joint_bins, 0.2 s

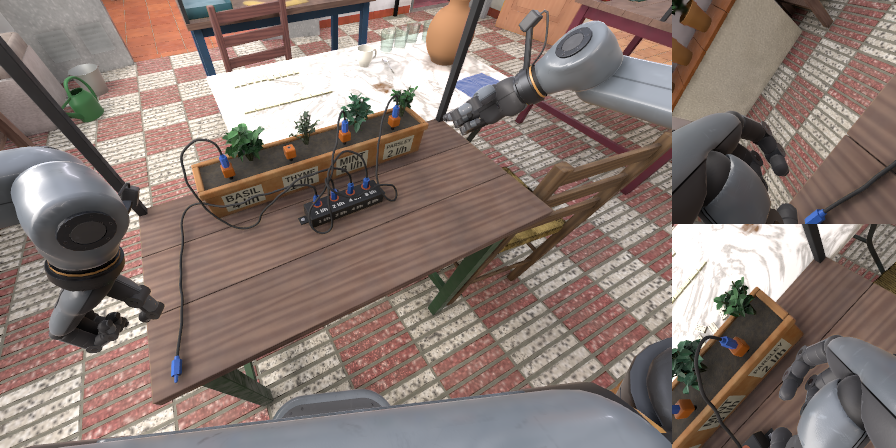R joints 70 88 -81 80 -43 54 -129, 621 -287 992, -3 88 -48, 67 -34 -66, 13, tips 17 26 107, 26 67 109, 6 44 75, -13 40 66. L joints 85 105 -92 139 -85 98 -33, 277 275 911, -17 -28 -94, 23 -94 24, 13, tips 17 -26 108, 26 -67 108, 6 -44 75, -13 -40 66. Torso joints 585. Base. Camera 123 -7 1331, 60 -6 -80, -10 -100 0

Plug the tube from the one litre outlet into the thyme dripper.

128 122 130 109 138 164 105 35 128 128 128 128 128 128 128 128 128 128 128 128 120 99 122 120 135 142 159 36 128 128 128 128 128 128 128 128 128 128 128 128 128 128 128 128
